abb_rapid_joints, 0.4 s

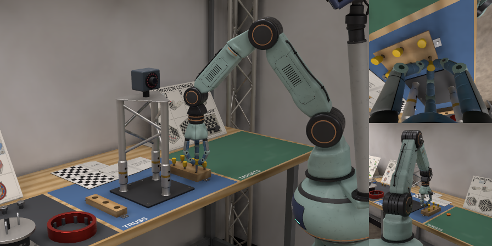R joints 24 21 110 5 42 -112, 404 -184 79, 0 0 -100, 10 100 0, 11, tips 0 -13 145, 13 7 145, -11 6 145. Torso joints 270. Base. Camera 487 1641 698, -2 -97 -25, -100 2 -1
MoveAbsJ [23.8,21.2,110.0,4.8,41.7,-111.7], vmax, fine, tool0;
g_MoveTo 11.2;
Set_thumb [0.0,-13.2,145.4];
Set_index [12.8,7.1,145.3];
Set_middle [-11.2,6.4,145.3];
Set_torso [270.5];
Set_base [0.0,0.0,0.0];

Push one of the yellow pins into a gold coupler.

MoveAbsJ [19.2,14.4,112.6,-6.1,40.9,-101.1], vmax, fine, tool0;
g_MoveTo 0.0;
Set_thumb [0.0,2.2,137.3];
Set_index [-7.1,-3.9,132.8];
Set_middle [8.8,-4.6,132.5];
